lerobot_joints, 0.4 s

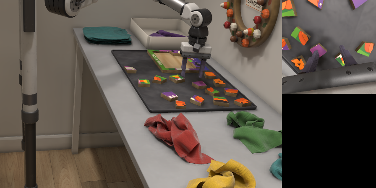R joints -42 98 100 103 85 78 40, 738 -72 65, 1 0 -100, -98 18 -1, 59. Torso joints 595. Base. Camera 53 -1532 663, 29 87 -41, 96 -27 11
{"j1.pos": -42.3, "j2.pos": 97.7, "j3.pos": 100.2, "j4.pos": 103.1, "j5.pos": 84.9, "j6.pos": 78.2, "j7.pos": 40.5, "grip.pos": 53, "t1.pos": 594.8, "forward.pos": 0.0, "left.pos": 0.0, "turn_left.pos": 0.0}

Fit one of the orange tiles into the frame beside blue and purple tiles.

{"j1.pos": -29.1, "j2.pos": 95.5, "j3.pos": 99.9, "j4.pos": 101.9, "j5.pos": 86.9, "j6.pos": 79.1, "j7.pos": 55.0, "grip.pos": 53, "t1.pos": 593.8, "forward.pos": 0.0, "left.pos": 0.0, "turn_left.pos": 0.0}
